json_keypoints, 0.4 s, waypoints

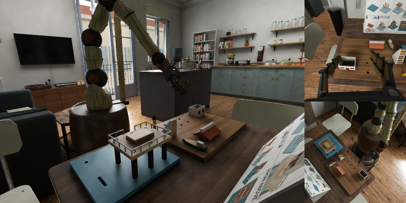R 462 353 906, 77 14 -62, 21 -98 3, 98. Camera 1006 -272 1062, -79 56 -25, 58 81 -3
{"arm": {"points": [369.8, 335.4, 981.3, 449.6, 410.5, 904.4, 474.3, 294.8, 908.2]}}

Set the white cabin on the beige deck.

{"arm": {"points": [354.1, 380.6, 938.9, 442.2, 450.3, 866.2, 456.3, 332.8, 866.9]}}
